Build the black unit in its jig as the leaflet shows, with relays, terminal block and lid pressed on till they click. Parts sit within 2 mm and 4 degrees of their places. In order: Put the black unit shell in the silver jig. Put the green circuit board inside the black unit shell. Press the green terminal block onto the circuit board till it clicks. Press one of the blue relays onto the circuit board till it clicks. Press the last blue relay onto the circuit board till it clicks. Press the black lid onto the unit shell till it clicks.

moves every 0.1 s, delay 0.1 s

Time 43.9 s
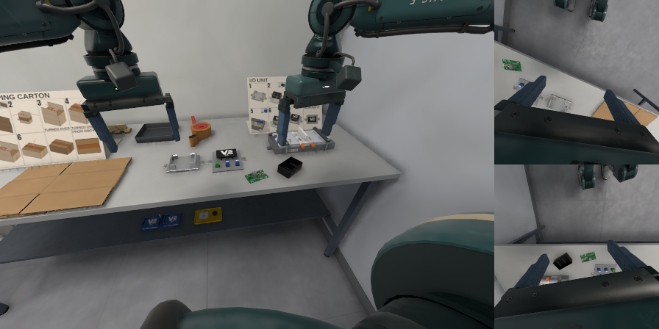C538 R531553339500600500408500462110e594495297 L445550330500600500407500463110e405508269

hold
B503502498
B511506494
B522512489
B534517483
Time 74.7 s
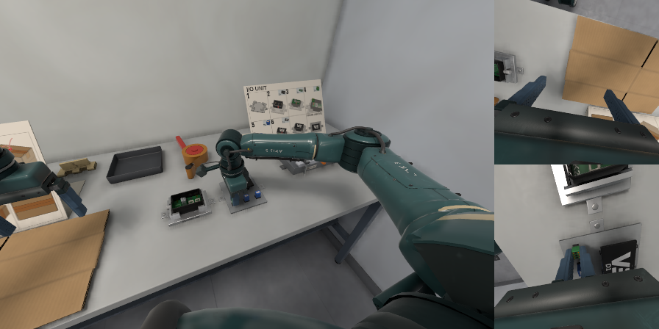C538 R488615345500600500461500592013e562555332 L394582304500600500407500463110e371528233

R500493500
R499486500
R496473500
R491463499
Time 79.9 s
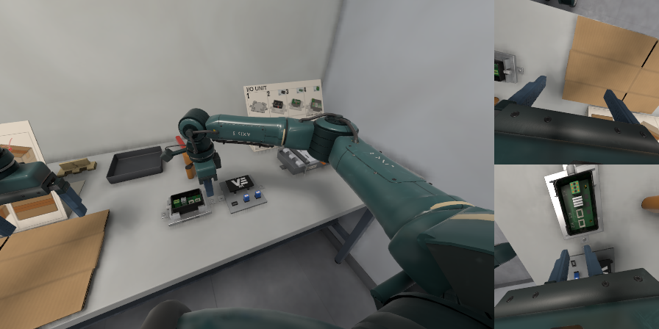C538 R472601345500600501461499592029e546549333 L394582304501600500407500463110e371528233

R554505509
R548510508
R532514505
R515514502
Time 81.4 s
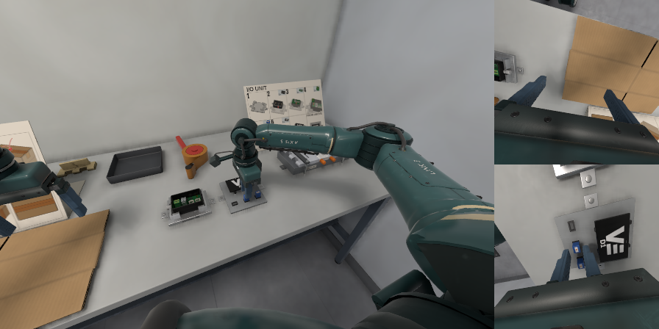C538 R498610349501600500461500592024e570553330 L394582304500600500407500463110e371528233

R500509500
R500504500
hold
hold
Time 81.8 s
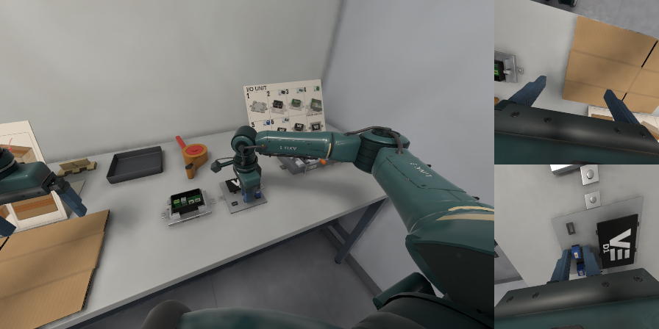C538 R498615349501600500461500592024e570555330 L394582304500600500407500463110e371528233

R500500500500500500483
hold
hold
hold
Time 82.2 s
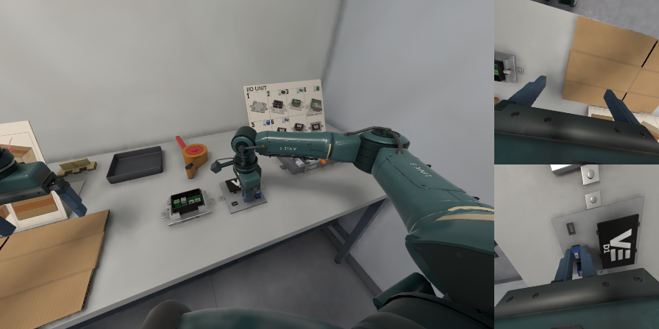C538 R498615349501600500461500592014e570555330 L394582304500600500407500463110e371528233

R500499500
R500494500
R500486500
R497473500
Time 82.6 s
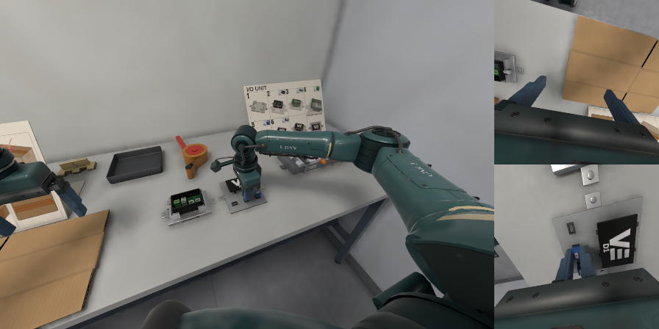C538 R498612349501600500461500592013e570554330 L394582304500600500407500463110e371528233

R491463499
R477463497
R463471495e467485507
R453485494500500500500e455488507
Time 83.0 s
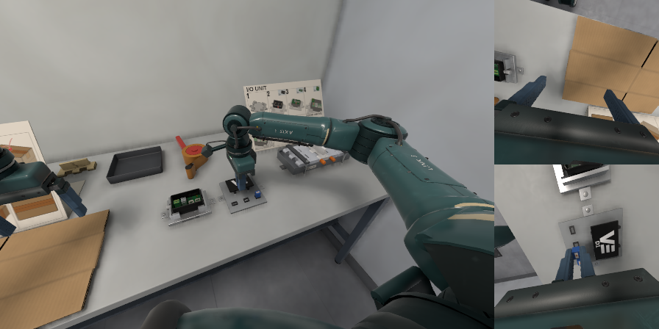C538 R492600349501600500461500592013e566549332 L394582304500600500407500462110e371528233

R448495493e451495504
R447500493
R446500494
R449504494
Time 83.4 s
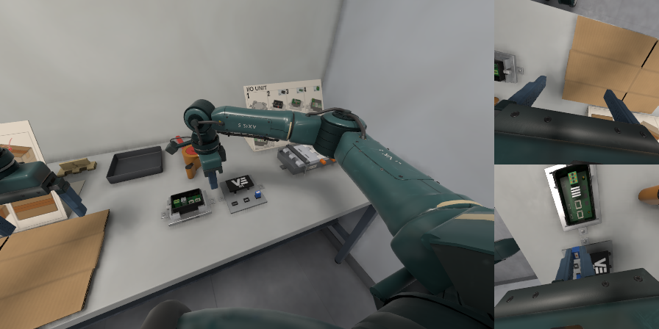C538 R467597346501600500462500592013e541546333 L394582304500600500407500463110e371527233

R454508494
R469511496
R485512499
R495509500
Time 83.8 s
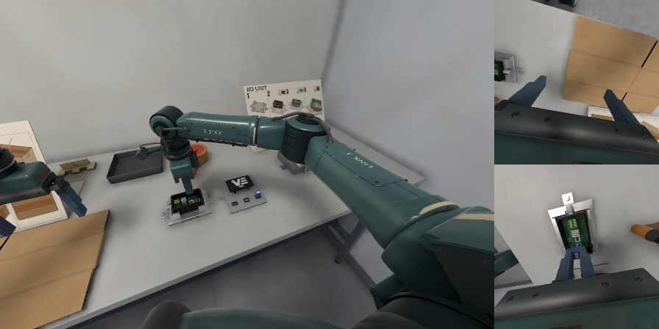C538 R454600344501600500462500592013e528547330 L394583304500600500407500462110e371528233

hold
hold
hold
hold
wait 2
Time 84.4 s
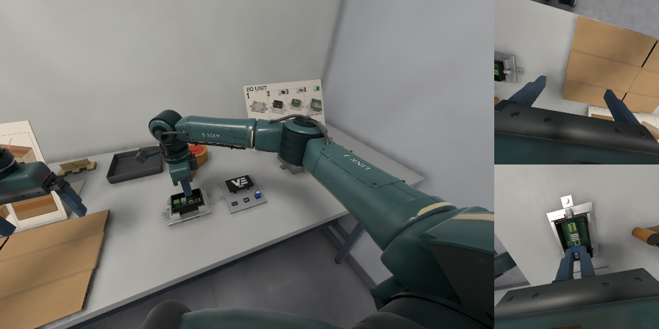C538 R453602344500600501462500592013e527548330 L394582304500600500407500463110e371528233

R500506501
R500511502
R500517501
R500519500501500500500
R500516500
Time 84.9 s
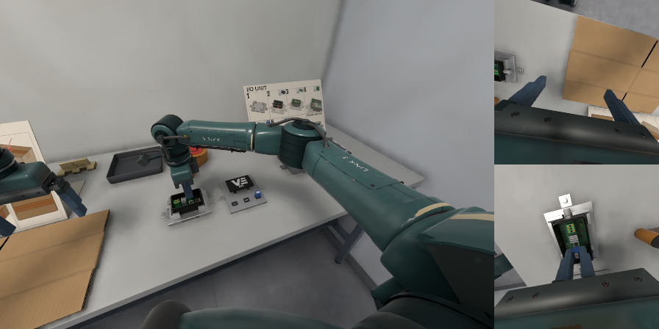C538 R453606344500600500462500592013e527550330 L394582304500600500407500462110e371528233

R500511500
R500508500
R501508500
R501511500
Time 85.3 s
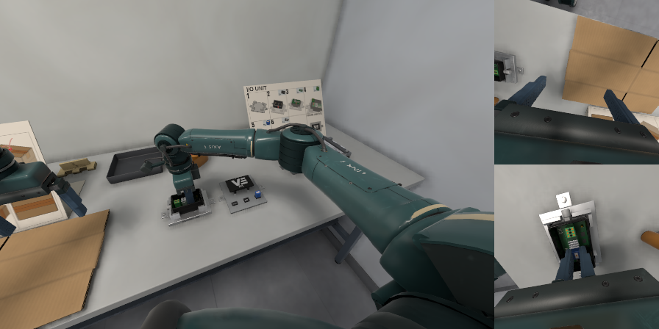C538 R453611344500600501461499592013e527553329 L394582304500600500407500462110e371528234

R501513500
hold
R501512500
hold
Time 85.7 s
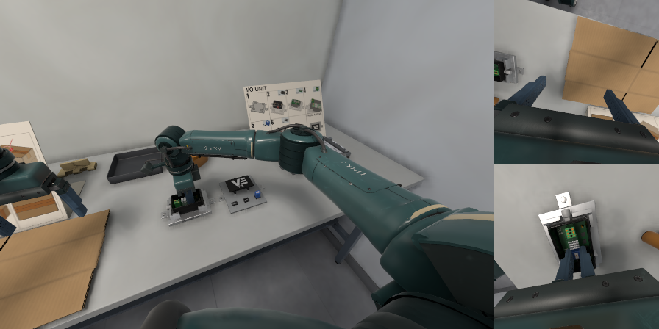C538 R453611344500600502461498592013e527553330 L394582304500600500407500463110e371528234

hold
R501507500
R500502500499500500510
R500501500499500500509
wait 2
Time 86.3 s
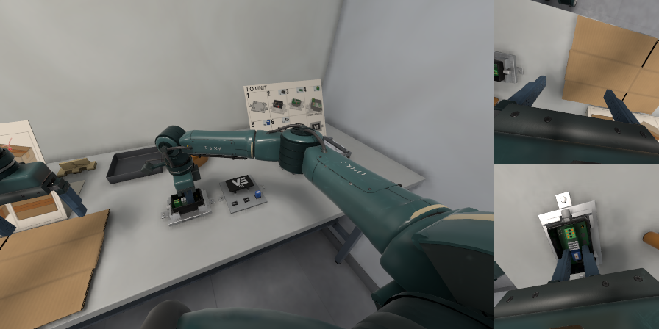C538 R453612344500600501461499592022e527553329 L394583304501600500407500462110e371528233

hold
R500497501
R500493501
R500487500
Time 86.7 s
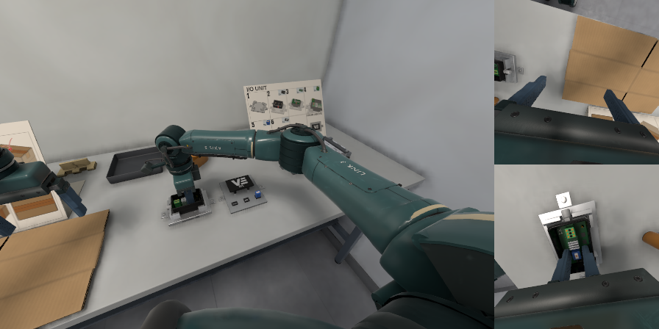C538 R453611344500600501461499592022e527552329 L394582304500600500407500462110e371527233

R502483500
R515480502
R530480505
R544487508
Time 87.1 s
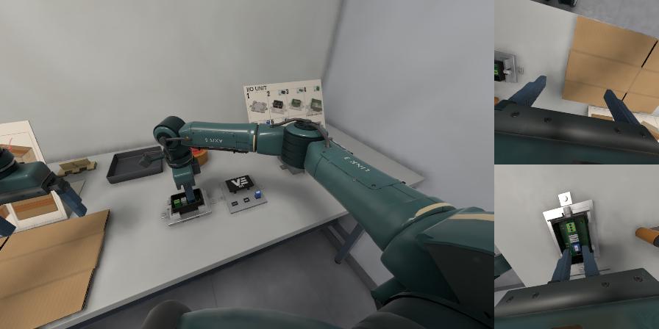C538 R458604345500600501462499592022e534549332 L394582304501600500407500463110e371528233

R551495509500500500507
R555500509
R556501509
R556501509499500499500
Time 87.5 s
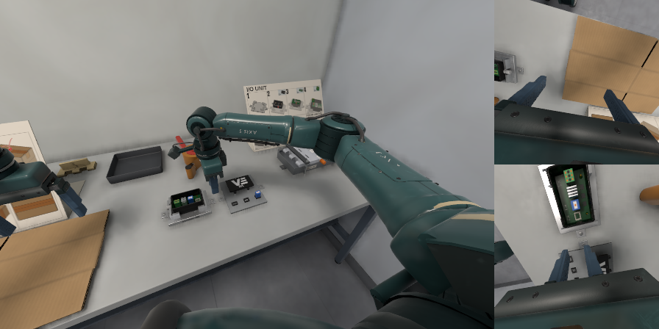C538 R476601348499600501462498592029e550548333 L394582304501600500407500463110e371528233

R555501509
R553504509
R548509508
R532513506
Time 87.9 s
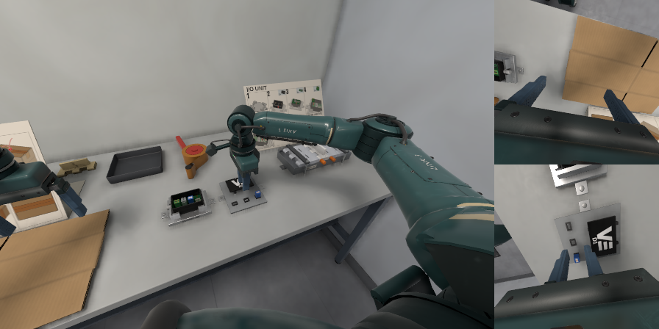C538 R501602352500600501462499592029e575549329 L394582304501600500407500463110e371528233

R516514503
R505510501
R501505500
hold
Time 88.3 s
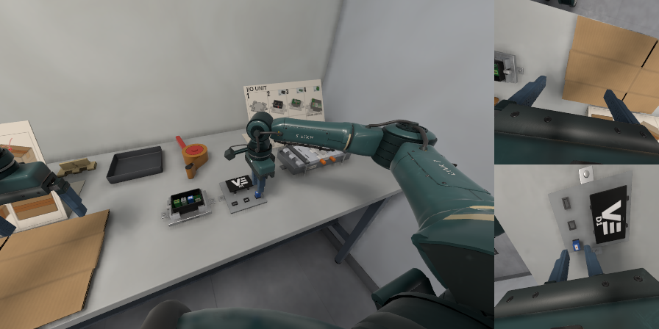C538 R508607353500600501461500592029e578551328 L394582304501600500407500462110e371528233

hold
hold
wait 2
R500509500500500500495
R500516500
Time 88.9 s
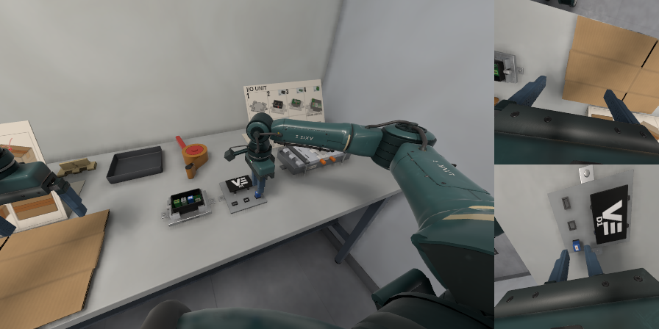C538 R507607353500600501462500592029e578551328 L394582304500600500407500463110e371528233

R501519500
R501515501
R500510500
hold
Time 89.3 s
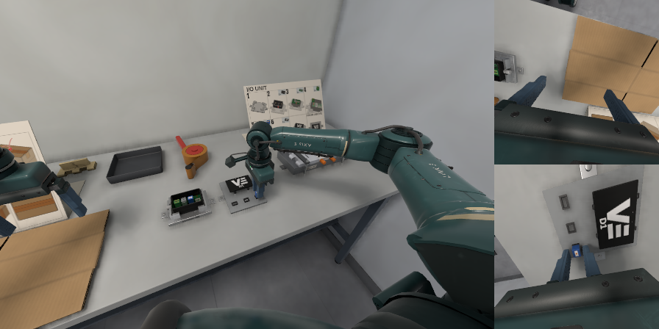C538 R508614353500600500461500592024e578554328 L394582304500600500407500463110e371528233

R500501500
R500500500500500500483
hold
R500500500
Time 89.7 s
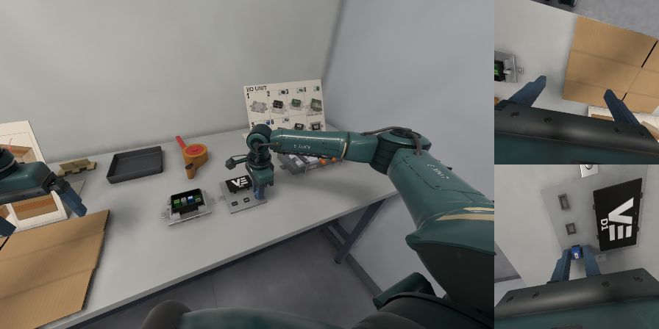C538 R507615353500600500461500592017e578554328 L394582304500600500407500463110e371528233

hold
R500499500
R500493500
R499484500
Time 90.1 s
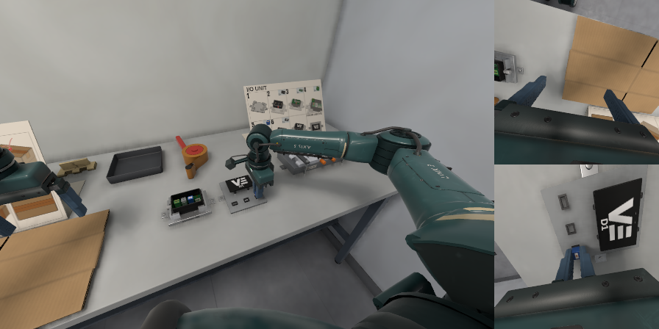C538 R507615353500600500461500592013e578554328 L394582304500600500407500463110e371528233

R495470499
R488460498
R472463496
R457475494e461486512
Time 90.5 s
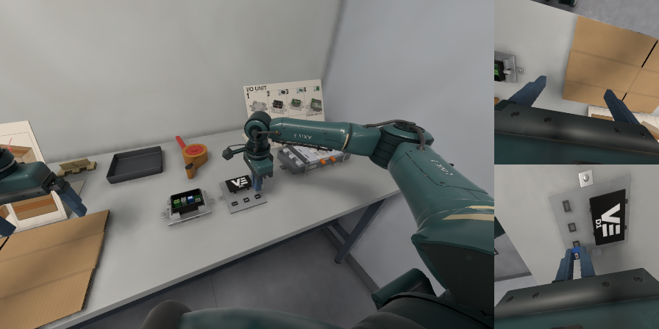C538 R505604353500600501462499592013e576550329 L394582304500600500407500463110e371528233

R447489492
R444496492
R444500491
R444500492
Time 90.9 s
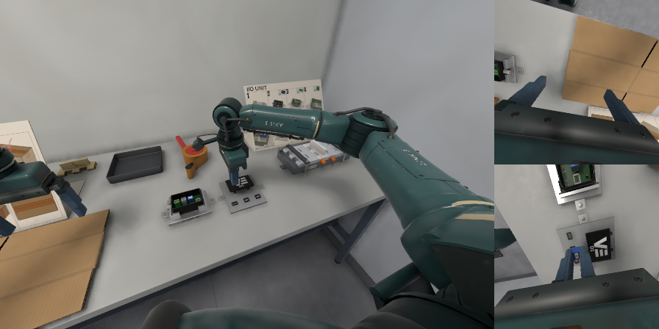C538 R485597350501600500462500592013e558546333 L394582304500600500407500462110e371527233

R445503492
R449507493
R465511495
R483513498
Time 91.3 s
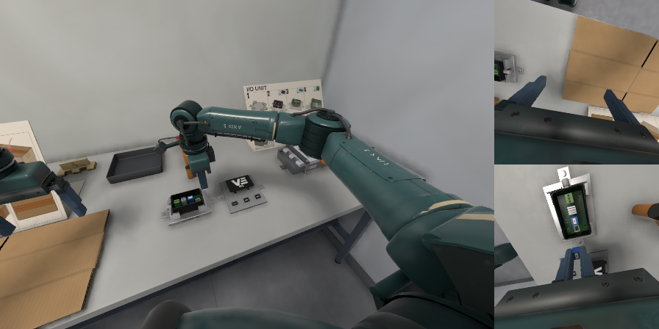C538 R461599346501600500462500592013e533547331 L394582304500600500407500462110e371527233

R495510500
hold
hold
R500501500
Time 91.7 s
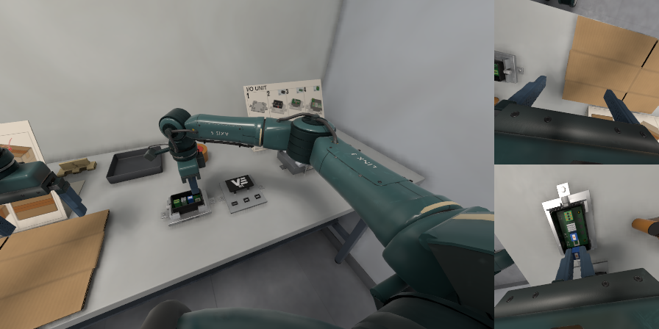C538 R458602346500600501461500592013e531548331 L394582304500600500407500463110e371527233

hold
hold
hold
R500505500
R500510500
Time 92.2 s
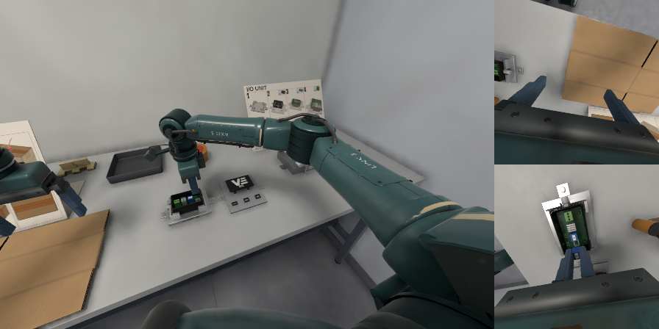C538 R458603346500600501462500592013e531548331 L394582304500600500407500463110e371528233

R500517500
R500519500501500500500
R500516500
R500510500
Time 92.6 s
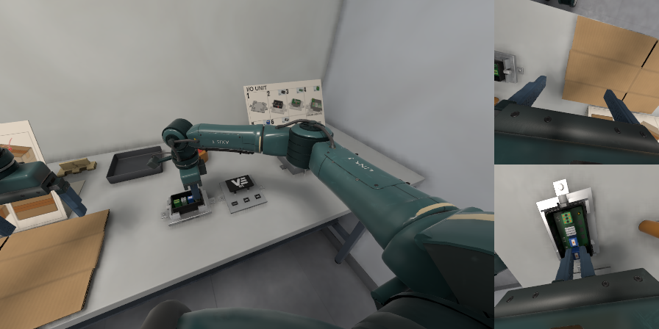C538 R458610346500600501461499592013e531552331 L394582304500600500407500462110e371528233

R500508500
R500508500
R501511500
R501513500
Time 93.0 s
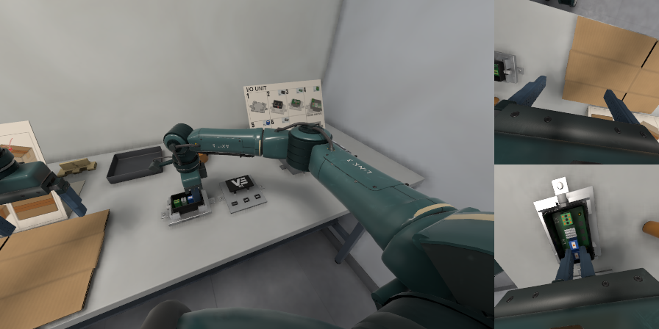C538 R458611346500600501461499592013e531553331 L394582304500600500407500462110e371528234

hold
R501512500
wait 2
R501507500
R500502501499500499510
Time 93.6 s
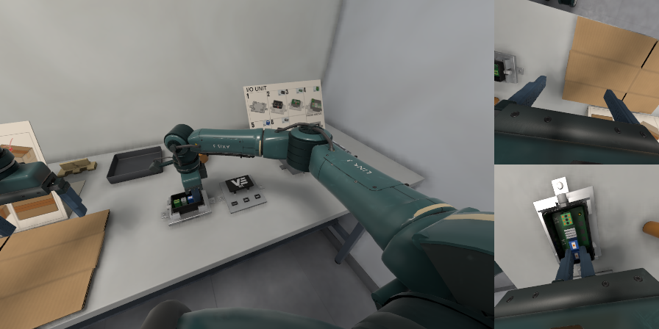C538 R458611346500600502461498592013e531553331 L394582304500600500407500463110e371528234

R500501501499500499509
hold
hold
hold
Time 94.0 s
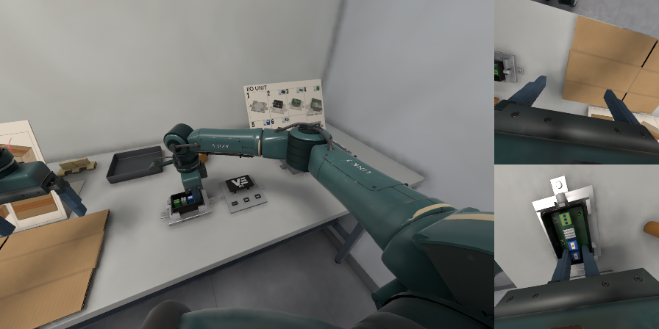C538 R458612346501600501461500592022e531553331 L394582304500600500407500462110e371528233

R499497499
R498493499
R498488499
R501484501
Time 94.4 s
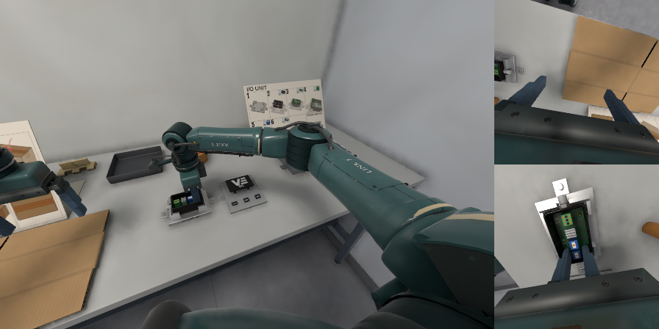C538 R458610346501600501461499592022e531552331 L394582304500600500407500462110e371527233

R510480506
R522480513
R534486521
R542495525500501500540
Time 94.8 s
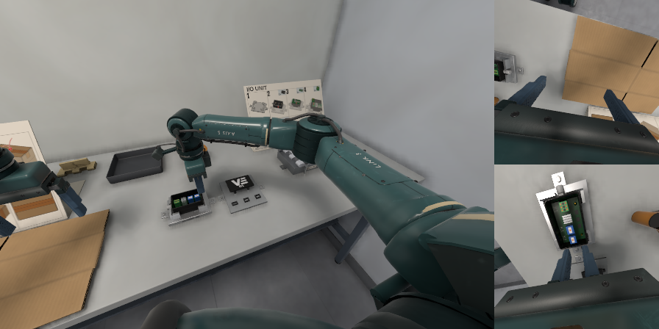C538 R466601351501600501461499592022e538548332 L394582304501600500407500463110e371528233

R546500527499501500540
R546501527499500500540
R544505525500500500540
R539509522500500500535
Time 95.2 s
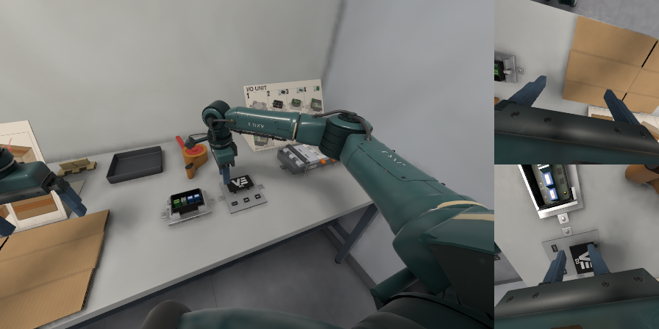C538 R484602362500600501462499593050e554548333 L394582304501600500407500463110e371528233

R526512515
R512513508
R503509502
R501504501
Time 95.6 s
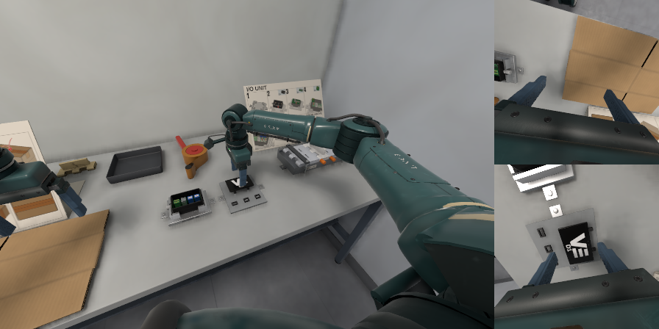C538 R491607366500600500462500592076e559550333 L394582304501600500407500462110e371528233

R501501500
hold
R500501500
hold
hold
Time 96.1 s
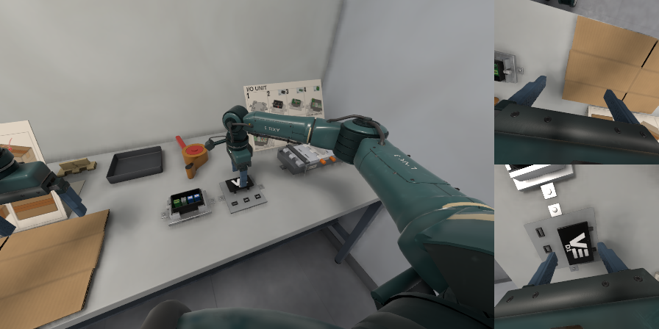C538 R491607366500600501462500593076e559550333 L394582304500600500407500462110e371527233

hold
R500507500500500500493
R500515501
R500518501
R500514501
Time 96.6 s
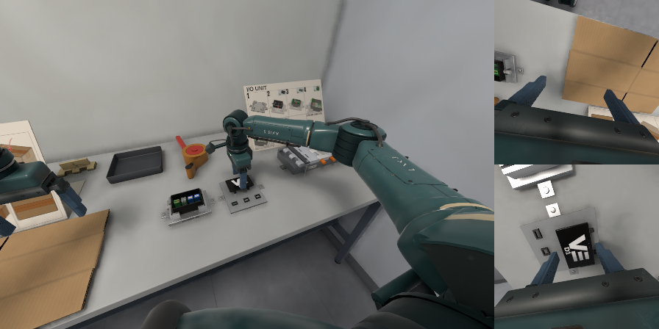C538 R491612366500600500462500593069e558552333 L394582304500600500407500463110e371527233

R500509500
R500504501
hold
R500500500
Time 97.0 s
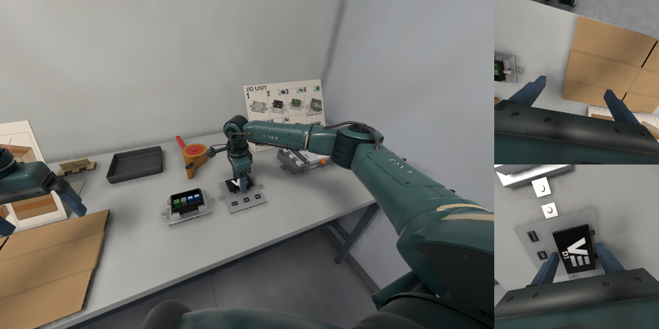C538 R491614366500600500462500592069e558553333 L394582304500600500407500463110e371527233

R500500500500500500479
R500500500
hold
hold
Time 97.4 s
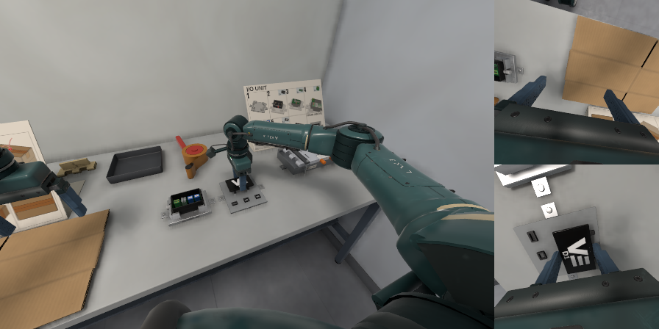C538 R491614366500600500462500592059e558553333 L394582304500600500407500463110e371527233

R500499500
R500494500
R499486500
R496473498
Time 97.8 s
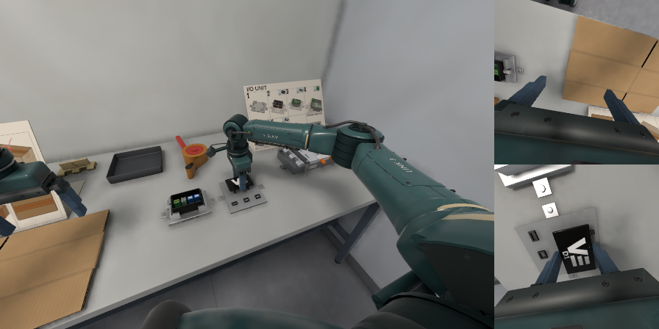C538 R491612366500600501462500592059e558552333 L394582304500600500407500463110e371527233

R490464494
R477466486
R464477479
R456489475
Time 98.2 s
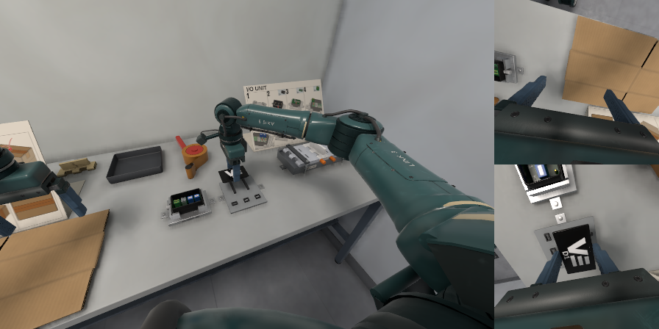C538 R485600363500600501462500593059e555548333 L394582304500600500407500462110e371528233

R454497474
R453500473
R453501474
R455503474
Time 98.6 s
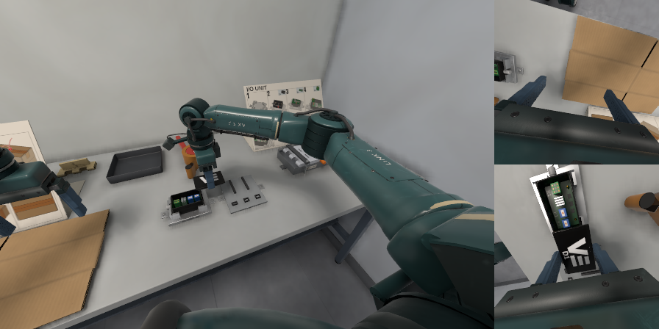C538 R466598352501600500462500593059e540546333 L394582304500600500407500463110e371527233

R459507477
R472511484
R487512492
R496509498
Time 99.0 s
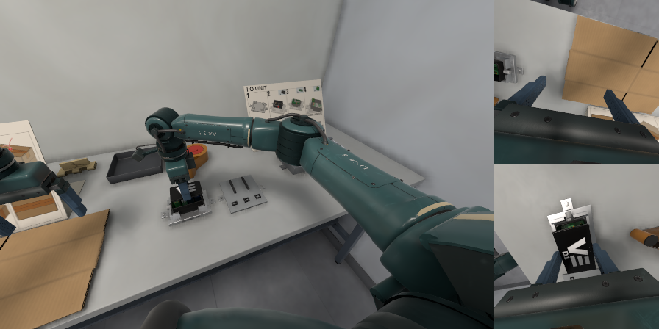C538 R452601343501600500462500593059e525548329 L394582304500600500407500463110e371527233

hold
R500501500
hold
hold
R500500500
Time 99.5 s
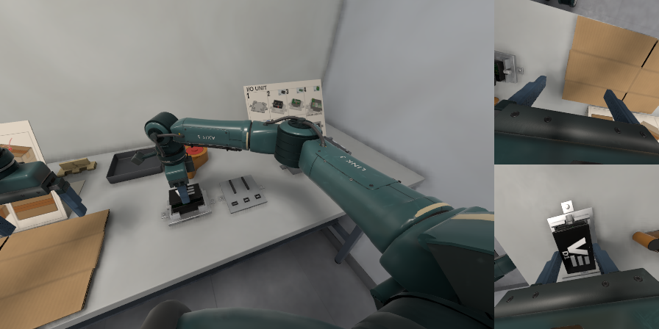C538 R451603343500600500462500593059e524549329 L394582304500600500407500463110e371527233

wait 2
R500503500
R500505499500500499500
R501506499
R500505500
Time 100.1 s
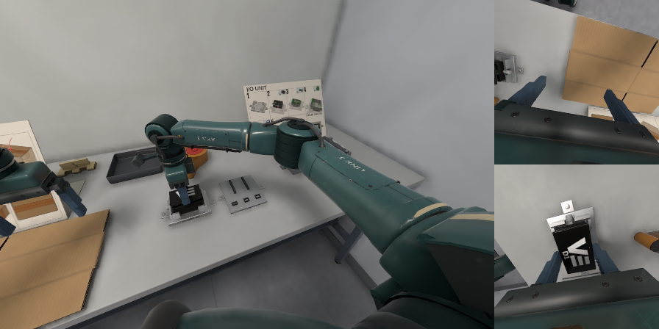C538 R451604343501600500462500592059e524549329 L394582304500600500407500462110e371528233

R500506500
R500506500
R500507500
R500507500
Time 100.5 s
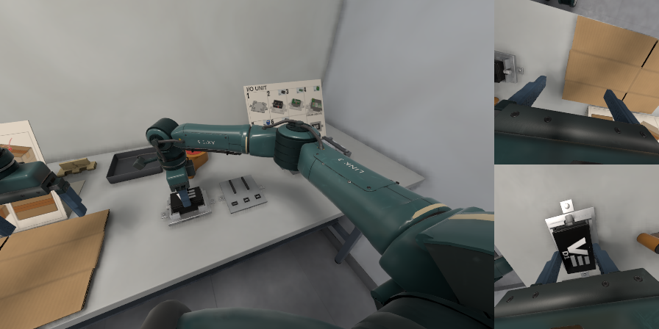C538 R451607343501600500462500592059e524550329 L394582304500600500407500462110e371527233

R501509499
R501511499
R501512499
hold
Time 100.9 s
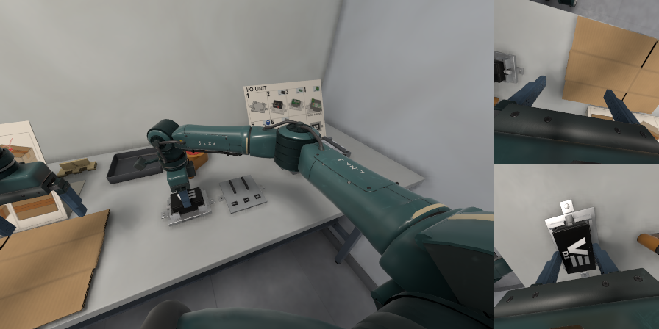C538 R451607343500600501462500592059e524551329 L394582304500600500407500463110e371528234

hold
R501506500
R500501500500500499517
R500500500
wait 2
